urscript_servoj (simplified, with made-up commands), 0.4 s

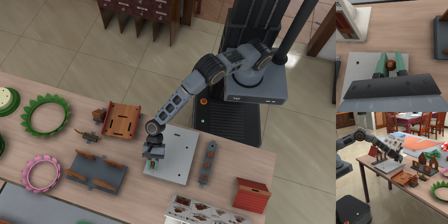R joints 49 60 73 77 36 69, 569 -426 785, 76 0 -64, -1 -100 0, 19. Torso joints 421. Base. Camera 920 -325 2065, -44 -4 -90, -9 100 0
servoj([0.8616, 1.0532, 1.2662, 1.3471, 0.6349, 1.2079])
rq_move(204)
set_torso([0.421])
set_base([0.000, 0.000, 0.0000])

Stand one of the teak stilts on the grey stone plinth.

servoj([0.8613, 1.0948, 1.2447, 1.3731, 0.6306, 1.1761])
rq_move(255)
